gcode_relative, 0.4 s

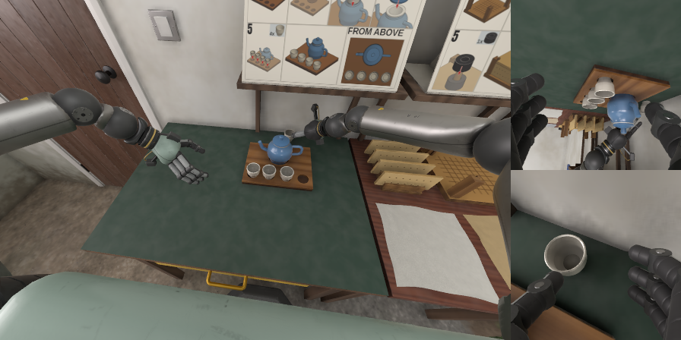R 791 -114 843, 63 33 -70, 47 -89 0, 65, tips 0 -42 145, 23 40 147, 0 41 147, -23 40 147. L 497 241 923, 18 -63 -75, 96 27 1, 100, tips 0 60 145, 23 -58 147, 0 -58 146, -23 -58 146. Base. Camera 130 11 1380, 62 8 -78, 13 -99 0

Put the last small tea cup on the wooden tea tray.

T1 G91 G1 X3.1 Y31.2 Z0.8 A0.0 B0.0 C0.0 S65.0
T2 G91 G1 X0.0 Y0.0 Z0.0 A0.0 B0.0 C0.0 S100.0
